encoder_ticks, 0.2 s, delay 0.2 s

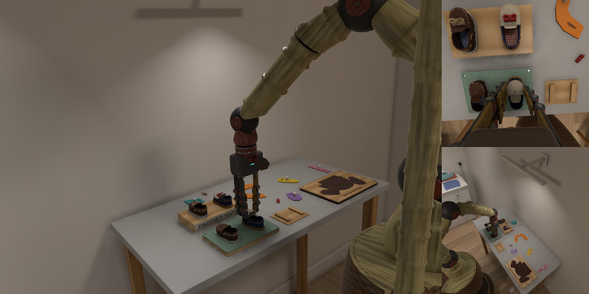R joints -17 -7 49 94 0 44 18, 478 142 66, 0 0 -100, -2 -100 0, 39. Torso joints 124. Base. Camera -266 742 559, 79 -54 -29, -58 -81 -7
1849,1964,2609,3121,2048,2545,2257,39,124,0,0,2048

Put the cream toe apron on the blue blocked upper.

1850,1969,2614,3121,2048,2536,2251,36,124,0,0,2048
